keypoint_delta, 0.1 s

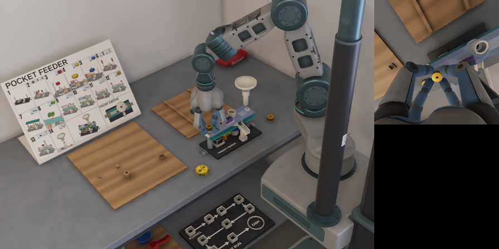R -7 1044 1296, 0 100 0, 80 0 -61, 27, tips 0 -22 158, 23 0 157, 0 23 157, -23 0 157. Base. Camera 1148, -5 62 78, 100 8 0

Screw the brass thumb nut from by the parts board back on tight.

R501500501503500488498500511t500505500i495500500m500495500r505500500
